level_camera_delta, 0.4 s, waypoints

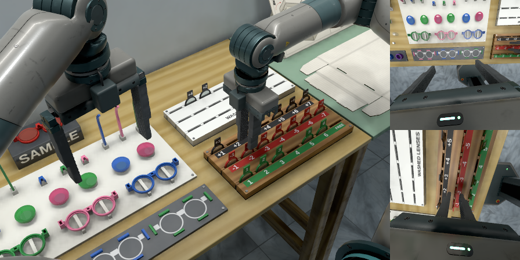R 90 719 693, 0 100 0, 57 0 -82, 26. L -164 508 472, 0 100 0, 75 0 66, 128. Base. Camera 771, -3 70 71, 100 5 0

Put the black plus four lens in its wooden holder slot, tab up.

R460460560500500500500 L500500500500500500500 B500500500
